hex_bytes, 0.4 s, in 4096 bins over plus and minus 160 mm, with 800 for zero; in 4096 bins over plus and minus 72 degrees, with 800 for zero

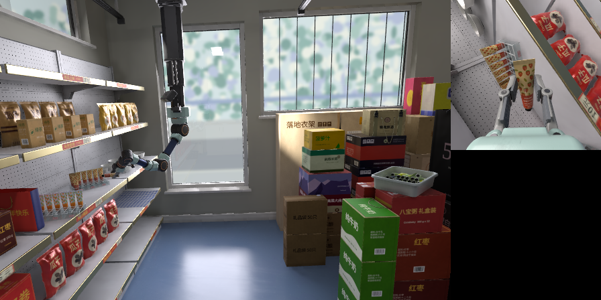R -821 478 1764, -65 63 42, 37 75 -55, 31. Base. Camera 1517, -1 19 98, 100 4 0

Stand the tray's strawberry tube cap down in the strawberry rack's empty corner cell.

8845B99CA9C58A4533FB8800800800
